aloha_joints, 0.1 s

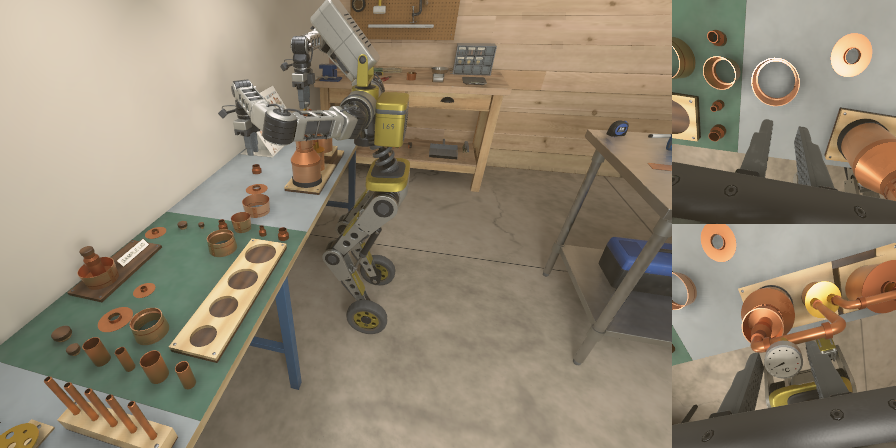R joints 130 16 -90 106 -50 90 93, 286 4 349, -1 1 -100, -4 -100 0, 46. L joints 113 63 -99 111 -76 98 44, 397 281 250, 0 0 -100, -7 -100 0, 25. Torso joints 364. Base. Camera -195 1324 720, 22 -79 -57, -97 -25 -2
[1.975, 1.099, -1.719, 1.932, -1.326, 1.707, 0.767, 0.23, 2.268, 0.281, -1.568, 1.858, -0.867, 1.563, 1.616, 0.42, 0.364, 0.000, 0.000, 0.000]

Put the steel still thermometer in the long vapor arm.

[2.016, 1.083, -1.704, 1.937, -1.285, 1.741, 0.803, 0.23, 2.286, 0.284, -1.549, 1.830, -0.845, 1.597, 1.605, 0.42, 0.364, 0.000, 0.000, 0.000]
